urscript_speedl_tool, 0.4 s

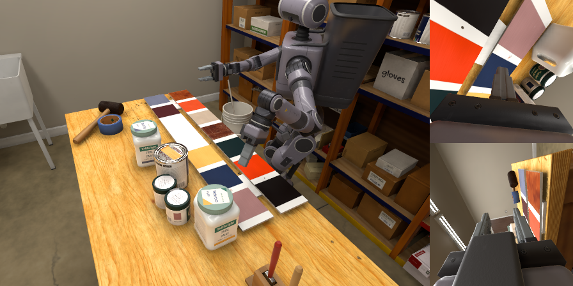R -62 527 1382, -88 0 -47, 3 100 -4, 46. L 103 547 678, -35 87 -34, -50 -48 -72, 0. Camera 1588, 1 57 82, 100 -2 0

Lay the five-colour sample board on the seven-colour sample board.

speedl(in_tool([0.014, 0.011, 0.026, -0.10, 0.06, -0.10]), a=5) # right
rq_move(130) # right
speedl(in_tool([0.207, 0.092, 0.087, -0.32, 0.32, 0.04]), a=5) # left
rq_move(255) # left
